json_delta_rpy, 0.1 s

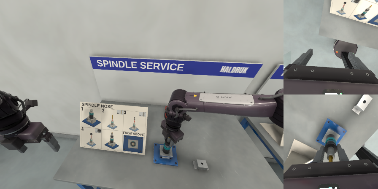R 468 -157 155, 0 0 -100, -89 -46 0, 37. L 362 363 313, 0 0 -100, 0 -100 0, 110. Base. Camera 144 -1 717, 80 -3 -61, -3 -100 0

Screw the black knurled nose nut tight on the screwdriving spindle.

{"right": {"rotation": {"roll": 0.0, "pitch": 0.0, "yaw": -12.0}, "grip": 0.01}}
